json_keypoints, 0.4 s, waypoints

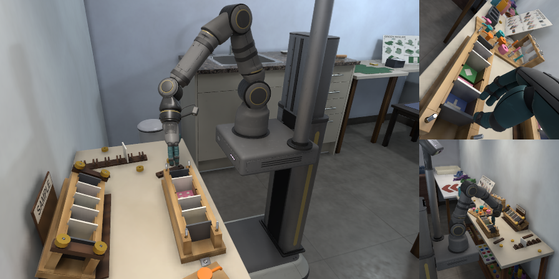R 396 185 114, 1 3 -100, 26 97 3, 19, tips 12 23 104, 20 55 105, 5 55 105. Base. Camera 505 902 540, -26 -86 -44, -96 29 1
{"arm": {"points": [394.9, 181.4, 233.5, 390.6, 165.9, 113.0, 400.6, 203.4, 114.1], "thumb": [12.4, 23.3, 104.5], "index": [20.1, 54.6, 105.4], "middle": [5.5, 55.0, 104.8]}, "base": [0.0, 0.0, 0.000]}

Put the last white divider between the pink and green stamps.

{"arm": {"points": [469.8, 62.9, 241.9, 456.4, 50.8, 121.7, 485.1, 77.2, 122.2], "thumb": [12.5, 23.2, 104.5], "index": [20.1, 54.7, 105.4], "middle": [5.5, 55.1, 104.8]}, "base": [0.1, 0.1, 0.000]}
